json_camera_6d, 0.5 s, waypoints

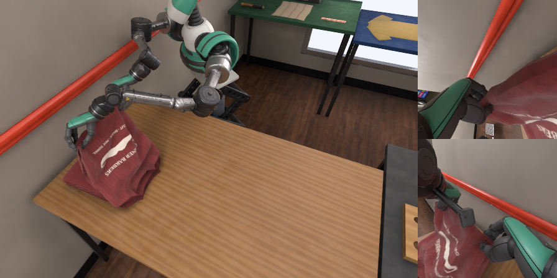R -354 -126 1030, -15 92 35, -99 -11 -12, 4, tips 21 41 123, 25 60 126, 5 59 126, -13 53 122, -28 54 109. L -438 22 903, -15 94 31, 99 14 6, 2, tips 16 -42 122, 24 -60 125, 3 -60 125, -13 -56 123, -27 -56 109. Base. Camera 1746, -3 -67 -74
{"right": {"position": [-0.354, -0.126, 1.030], "rotation": [0.074, 0.365, -0.928, -0.986, -0.112, -0.123], "gripper": 0.004, "thumb": [0.021, 0.041, 0.123], "index": [0.025, 0.060, 0.126], "middle": [0.005, 0.059, 0.126], "ring": [-0.013, 0.053, 0.122], "little": [-0.028, 0.054, 0.109]}, "left": {"position": [-0.438, 0.022, 0.903], "rotation": [-0.017, -0.319, 0.947, 0.988, 0.137, 0.064], "gripper": 0.002, "thumb": [0.016, -0.042, 0.122], "index": [0.024, -0.060, 0.125], "middle": [0.003, -0.060, 0.125], "ring": [-0.013, -0.056, 0.123], "little": [-0.027, -0.056, 0.109]}, "base": [0.000, 0.000, 0.000]}

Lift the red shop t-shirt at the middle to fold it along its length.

{"right": {"position": [-0.355, -0.126, 1.030], "rotation": [0.075, 0.364, -0.928, -0.986, -0.112, -0.124], "gripper": 0.000, "thumb": [0.020, 0.072, 0.106], "index": [0.020, 0.038, 0.117], "middle": [0.004, 0.049, 0.121], "ring": [-0.013, 0.052, 0.122], "little": [-0.028, 0.054, 0.109]}, "left": {"position": [-0.438, 0.022, 0.903], "rotation": [-0.017, -0.319, 0.948, 0.988, 0.138, 0.064], "gripper": 0.000, "thumb": [0.019, -0.070, 0.108], "index": [0.020, -0.041, 0.118], "middle": [0.004, -0.050, 0.121], "ring": [-0.013, -0.054, 0.122], "little": [-0.027, -0.056, 0.109]}, "base": [-0.028, 0.034, 0.000]}
